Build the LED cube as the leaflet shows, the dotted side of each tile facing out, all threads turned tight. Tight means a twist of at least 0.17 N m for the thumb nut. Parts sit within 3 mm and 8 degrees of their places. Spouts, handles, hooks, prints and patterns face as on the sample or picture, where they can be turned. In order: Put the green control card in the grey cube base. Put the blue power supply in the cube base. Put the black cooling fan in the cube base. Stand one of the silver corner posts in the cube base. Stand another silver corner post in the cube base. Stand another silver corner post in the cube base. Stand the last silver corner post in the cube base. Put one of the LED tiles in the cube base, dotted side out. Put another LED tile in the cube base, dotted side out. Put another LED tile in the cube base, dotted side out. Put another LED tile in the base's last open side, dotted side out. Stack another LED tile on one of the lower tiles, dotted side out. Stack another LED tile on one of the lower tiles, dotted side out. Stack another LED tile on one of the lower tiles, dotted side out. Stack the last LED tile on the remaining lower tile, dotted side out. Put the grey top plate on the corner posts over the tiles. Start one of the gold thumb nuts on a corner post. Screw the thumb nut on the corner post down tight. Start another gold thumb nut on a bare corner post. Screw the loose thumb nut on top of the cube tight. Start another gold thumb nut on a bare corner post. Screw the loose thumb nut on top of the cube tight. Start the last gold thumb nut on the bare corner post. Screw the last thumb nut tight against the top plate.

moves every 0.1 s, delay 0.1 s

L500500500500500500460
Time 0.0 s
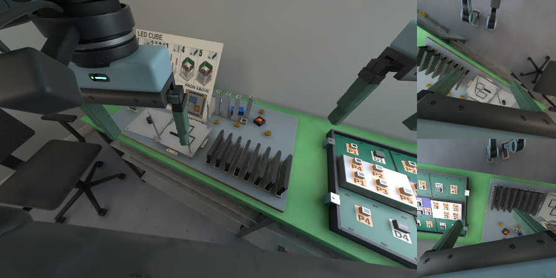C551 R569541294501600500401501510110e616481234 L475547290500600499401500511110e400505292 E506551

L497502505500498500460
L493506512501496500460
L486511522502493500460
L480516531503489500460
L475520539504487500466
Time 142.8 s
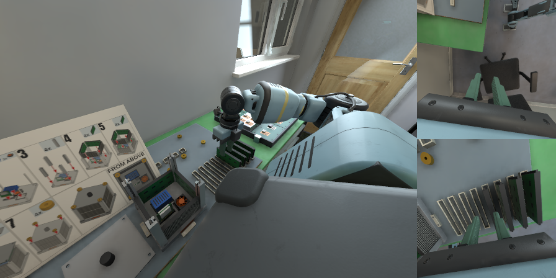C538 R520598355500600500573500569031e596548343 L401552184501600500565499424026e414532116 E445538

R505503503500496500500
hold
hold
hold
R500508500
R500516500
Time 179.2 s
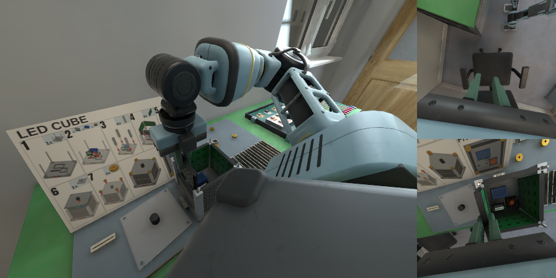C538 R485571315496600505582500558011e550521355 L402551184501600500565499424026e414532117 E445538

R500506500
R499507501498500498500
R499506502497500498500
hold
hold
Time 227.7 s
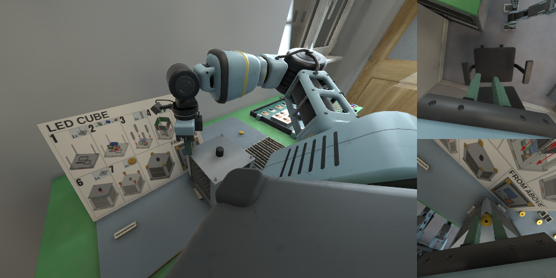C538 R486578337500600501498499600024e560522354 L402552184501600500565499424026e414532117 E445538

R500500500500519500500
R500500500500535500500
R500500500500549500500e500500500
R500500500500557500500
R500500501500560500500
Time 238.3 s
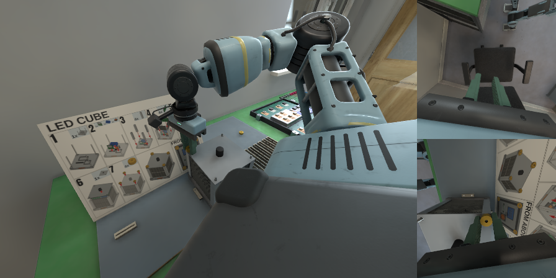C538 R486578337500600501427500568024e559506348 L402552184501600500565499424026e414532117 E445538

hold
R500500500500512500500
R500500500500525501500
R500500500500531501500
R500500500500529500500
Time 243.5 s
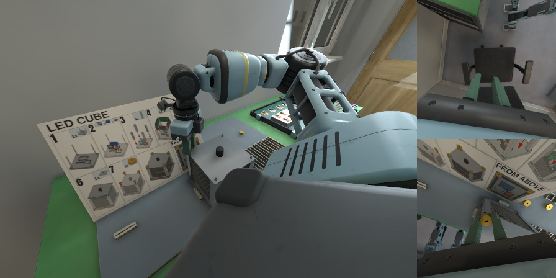C538 R486578337500600501546500589023e561521354 L402552184501600500565499424026e414532117 E445538

R500500501501560500500
R500500501501561500500
R501500502500559500500e500497499
R501500501500551500500
R501500501500540500500
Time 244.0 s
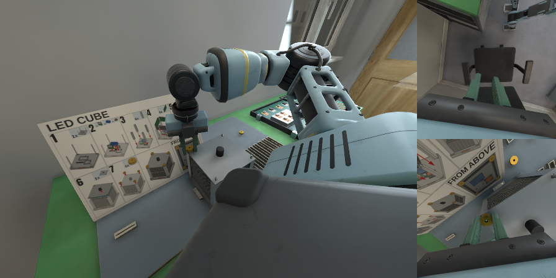C538 R486578337500600501599500514024e561519353 L402552184501600500565499424026e414532117 E445538

R501500500500523500500
hold
hold
hold
R501500501500501499513
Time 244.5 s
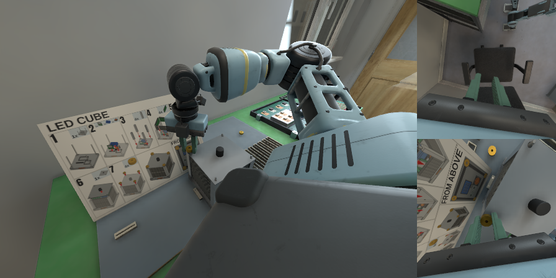C538 R486578337499600501597501477023e561519353 L402552184501600500565499424026e414532116 E445538

hold
hold
R500500500500500500500
R500496499
R500489499
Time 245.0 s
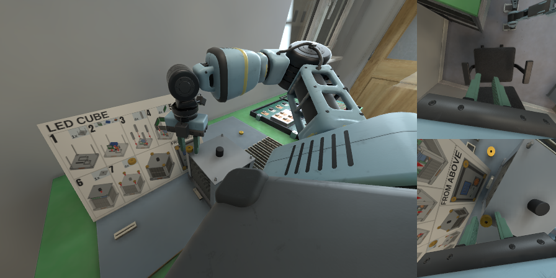C538 R486578337500600501597500476036e560518353 L402552184501600500565499424026e414532116 E445538

R500477500
R500464500
R499455502
R499451507500501501500e499488495
R498455517500503500508
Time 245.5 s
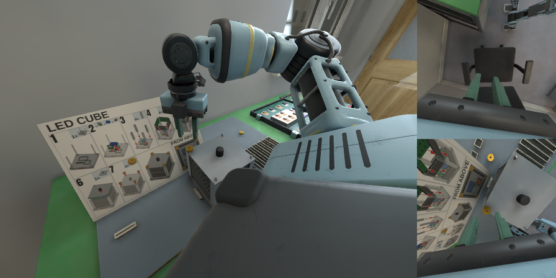C538 R486559339499600501597501475036e561512350 L402552184501600500565499424026e414532117 E445538

R497463530500506500500
R495473541500509500500
R495484548500511500500
R495491551500511500500
R495493552501511500500
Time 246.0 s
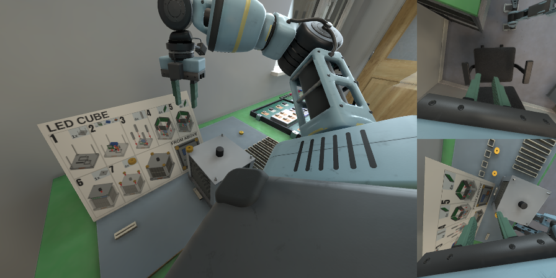C538 R483545360500600500592501460044e557509349 L402552184501600500565499424026e414532116 E445538

R495493553501511500500
R495493552500511499500
R494493552500512499500
R494494551501511500500
R495496547501510500500
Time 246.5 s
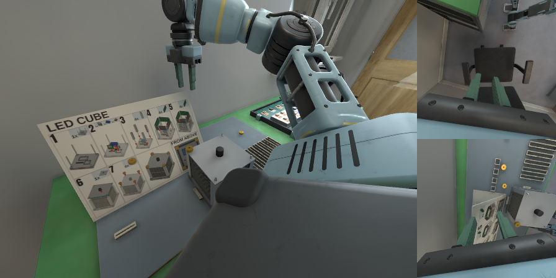C538 R481541385500600500583500443044e547507349 L402552184501600500565499424026e414532116 E445538

R496498540501509500500
R496500534501508500500
R497504527501506500500
R497508520501504499500
R498508512
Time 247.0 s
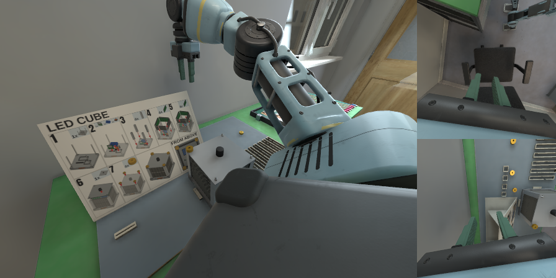C538 R479541404500600500573500432044e524510347 L402552184501600500565499424026e414532116 E445538

R499504505
hold
hold
hold
B500500495
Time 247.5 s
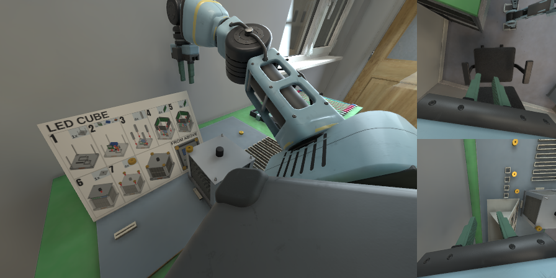C538 R479542405501600501573500432044e522511346 L402552184501600500565499424026e414532117 E445538

B500499482
B500499465
B500499449
B501499438
B501499433
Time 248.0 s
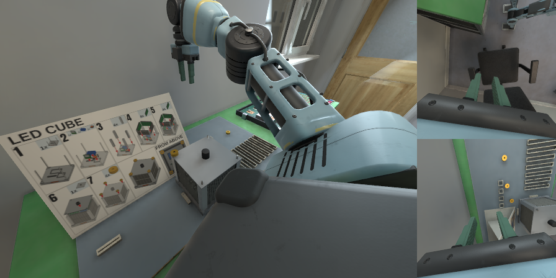C538 R479542405501600501573500432044e522511347 L402552184501600500565499424026e414532117 E445538

B501499435
B500499441
B500499453
B500499468
B500500486
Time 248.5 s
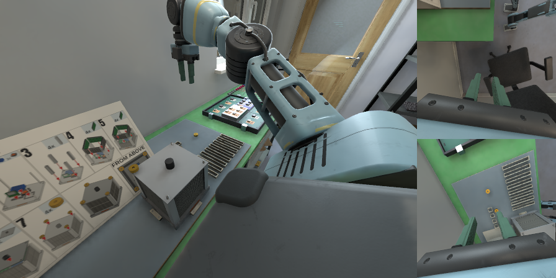C538 R479542405501600501573500432044e522511346 L402552184501600500565499424026e414532116 E445538

hold
hold
hold
hold
hold
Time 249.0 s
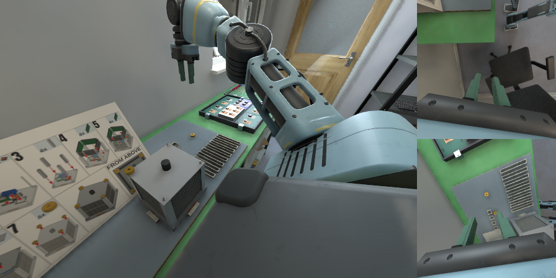C538 R479542405501600501573500432044e522511346 L402552184501600500565499424026e414532116 E445538

hold
hold
R500508500
R501519500
R501533501500501500500
R501545501
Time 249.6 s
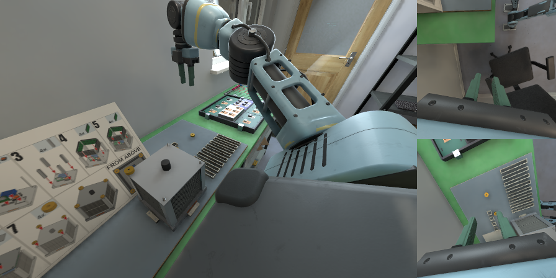C538 R479547405501600501573500432044e528513349 L402552184501600500565499424026e414532117 E445538

R501553500
R500555500
R500556500
R500557500
R500557500
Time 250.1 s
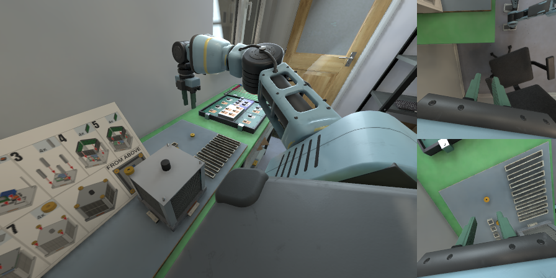C538 R479576405501600501573500431044e536524354 L402552184501600500565499424026e414532116 E445538

R500556500
R500554500
R500549500
R500538500
R500525500
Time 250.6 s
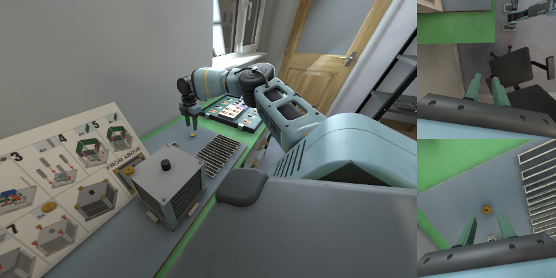C538 R479604405501600500573499432044e535534356 L402552184501600500565499424026e414532116 E445538

R500512500
hold
hold
R500505500
R500510500
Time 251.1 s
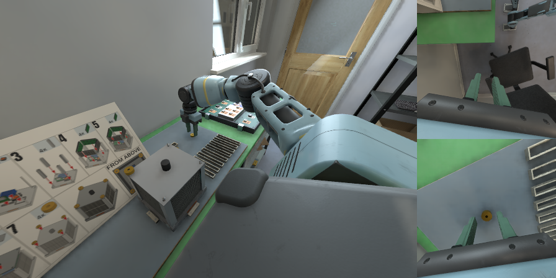C538 R479610405501600501573500432044e535536356 L402552184501600500565499424026e414532117 E445538

R500512500
R499510500500499501500
R499506500
R500502499500500500500
hold
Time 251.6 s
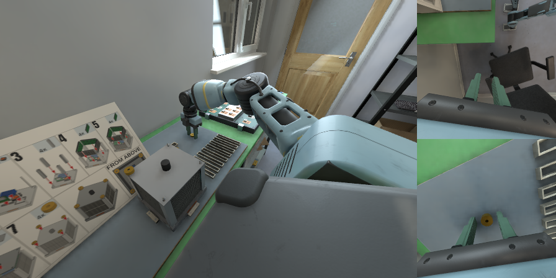C538 R479614405500600501573500432044e535538357 L402552184501600500565499424026e414532116 E445538

R500500500500500500460
R500500500500500500460
R500500500500500500460
hold
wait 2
R500500500500500500470
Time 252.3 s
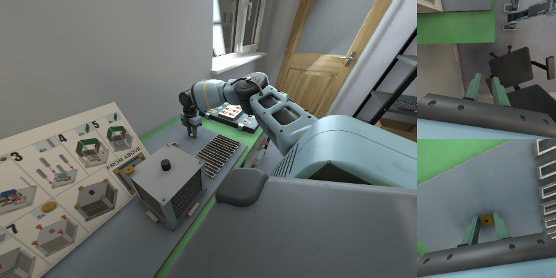C538 R479614405500600501573500432024e535538357 L402552184501600500565499424026e414532116 E445538

hold
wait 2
R500492500
R500482498500498500500
R502472489500490500500
R504467479500481500500
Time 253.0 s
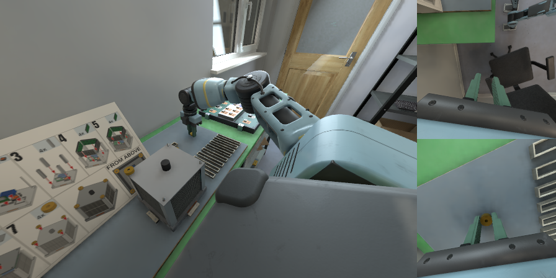C538 R479609404500600501575500434024e538534356 L402552184501600500565499424026e414532116 E445538

R507469468500472500500
R508475460500465500500
R509479456499461500500
R509479455499460500500
R509479455499461500500
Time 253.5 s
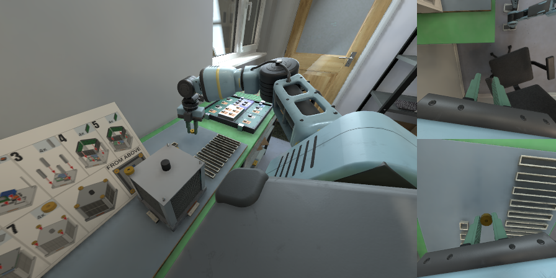C538 R483595385500600501599500487024e555527356 L402552184501600500565499424026e414532116 E445538

R509479454500461500500
R509479455500460500500e520500497
R509479455499460499500e517500497
R509479455499461499500e514498497
R509478454500461500500e510497497
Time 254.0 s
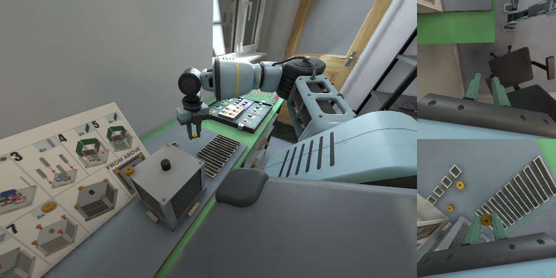C538 R488584361500600501582500557024e565526354 L402551184501600500565499424026e414532116 E445538

R509478454500460500500e507495497
R509479455499460499500e504495498
R508479455499460499500
R508480455499461499500
R508483458500464500500
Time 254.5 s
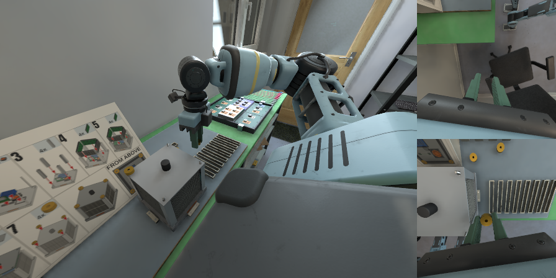C538 R493573337500600501523499597024e567522353 L402552184501600500565499424026e414532116 E445538

R506488464500469500500
R504500477499480500500
R501510489499491499500
R500510497
R500504500
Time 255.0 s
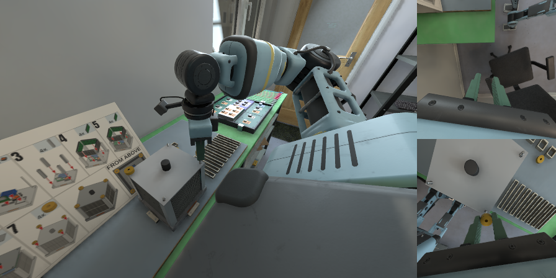C538 R495572324500600501484499599024e566520352 L402552184501600500565499424026e414532116 E445538

hold
hold
R500504500500499500500
R500508499500498501500
R500508499
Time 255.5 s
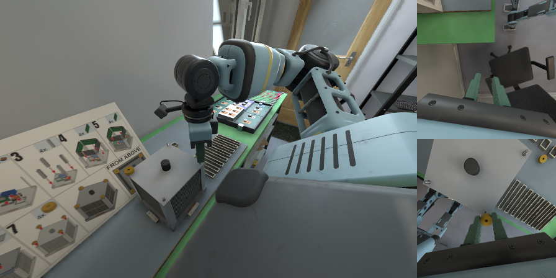C538 R495573324500600501483499599024e566521353 L402552184501600500565499424026e414532116 E445538

R500505500500499500500
R500505500
R500505500
R500505500
R500505500
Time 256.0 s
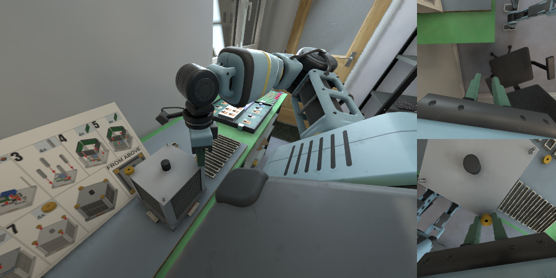C538 R495576323500600501482499598024e566522353 L402552184501600500565499424026e414532116 E445538

hold
hold
R500501500500516500500e500503501
R500501500500533500500
R500501500500547500500
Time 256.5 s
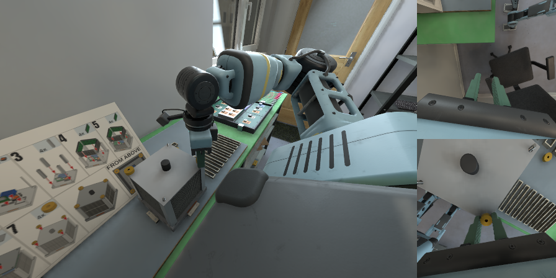C538 R495577323500600501491499600024e566523353 L402552184501600500565499424026e414532117 E445538

R500501500500556500500
R500501500500560500500e502498500
R500501501500561500500
R501501501500561500500
R501501501500561500500
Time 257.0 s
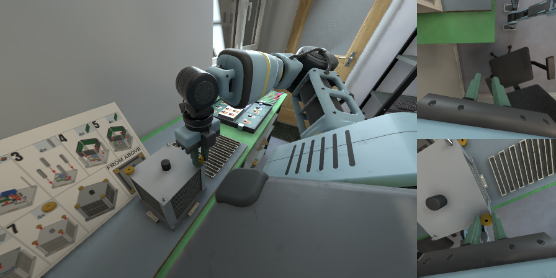C538 R495577323500600501585500553024e566520352 L402552184501600500565499424026e414532117 E445538

R501501501500561500500e502497499
R501501501500561500500
R501501501500561500500
R502501501500561500500e502498499
R502501501500561500500
